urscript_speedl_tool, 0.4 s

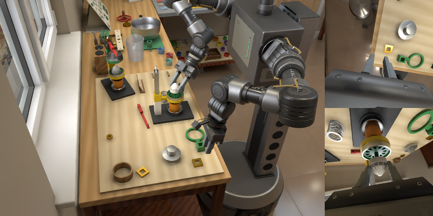R 50 867 1225, -55 69 -47, 65 1 -76, 46. L 160 882 831, -17 98 -3, -16 0 99, 26. Base. Camera 1046, -1 63 77, 100 2 0

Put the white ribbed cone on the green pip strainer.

speedl(in_tool([0.032, -0.001, 0.028, 0.00, 0.00, 0.00]), a=5) # right
rq_move(151) # right
speedl(in_tool([0.000, 0.000, 0.000, 0.00, 0.00, 0.00]), a=5) # left
rq_move(196) # left
set_base([0.000, 0.000, 0.000])
